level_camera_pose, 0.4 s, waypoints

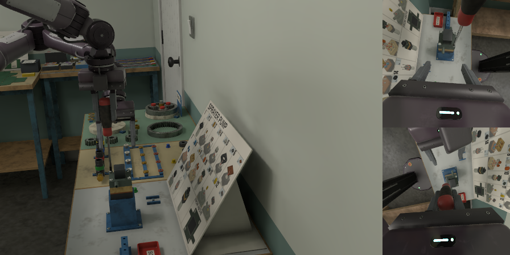R -230 346 1100, 0 100 0, 100 0 3, 29. L -223 458 1183, 9 82 -57, -99 -1 -17, 78. Base. Camera 646, -1 33 94, 100 3 0
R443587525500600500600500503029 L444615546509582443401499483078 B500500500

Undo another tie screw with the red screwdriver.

R443586525500600501580500560000
